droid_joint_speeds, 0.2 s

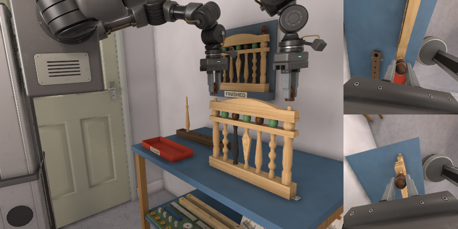R joints 110 20 -129 64 -68 30 32, 651 -296 333, 1 0 -100, -98 -20 -1, 26. L joints 109 -7 -118 66 -70 28 -95, 587 9 334, 1 1 -100, -98 -20 -1, 26. Torso joints 816. Base. Camera 49 -801 433, 38 90 -20, 91 -40 -5

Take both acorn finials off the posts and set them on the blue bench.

[0.19, 0.34, 0.09, 0.49, -0.08, -0.17, 0.07, 1.00, 0.13, 0.29, 0.27, 0.69, -0.08, -0.23, 0.36, 1.00, -0.002, 0.000, 0.000, 0.00]
